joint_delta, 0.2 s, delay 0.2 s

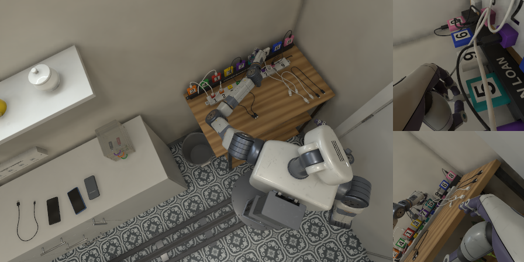R joints -14 16 -6 95 116 -49 -16, 416 -86 842, -3 100 2, 100 3 2, 96, tips 15 -12 123, 21 106 124, 4 106 125, -13 107 122, -28 104 102. L joints 27 36 -25 89 -12 -42 -15, 706 402 940, 55 73 -40, -82 57 -9, 2, tips 17 -35 106, 18 -58 108, 7 -45 63, -10 -43 57, -21 -42 51. Torso joints 723. Base. Camera -201 157 2256, 23 25 -94, 42 -90 -13

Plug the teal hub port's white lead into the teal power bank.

R501500499499499501501500 L499499499496498502501498t502489495i502511494m500500500r500500500l500500500 B500500500
